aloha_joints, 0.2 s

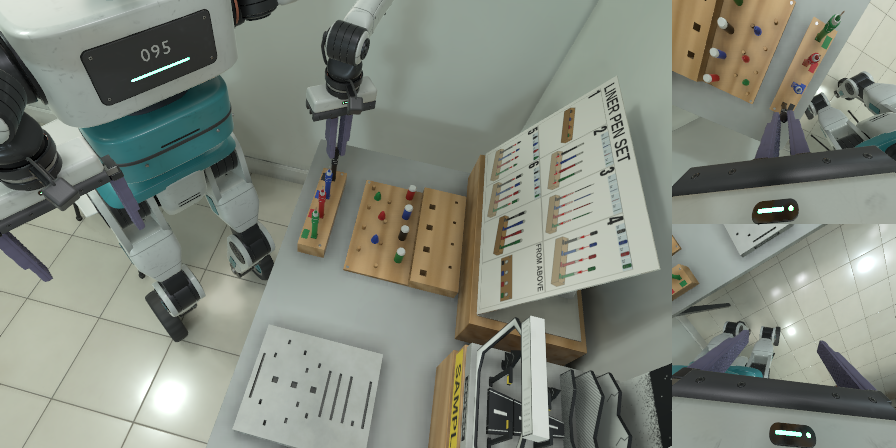R joints -17 133 38 133 -50 73 -122, 297 -224 261, 0 0 -100, 0 -100 0, 128. L joints 111 75 -112 141 -88 85 -134, 288 272 135, 0 0 -100, -34 -94 0, 14. Torso joints 367. Base. Camera 747 -195 817, -38 41 -83, 66 75 7
[1.945, 1.308, -1.961, 2.467, -1.532, 1.477, -2.347, 0.11, -0.293, 2.314, 0.658, 2.325, -0.877, 1.271, -2.138, 1.00, 0.367, 0.000, 0.000, 0.000]

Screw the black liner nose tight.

[1.960, 1.306, -1.978, 2.466, -1.531, 1.472, -2.702, 0.19, -0.294, 2.314, 0.658, 2.325, -0.878, 1.269, -2.137, 1.00, 0.368, 0.000, 0.000, 0.000]
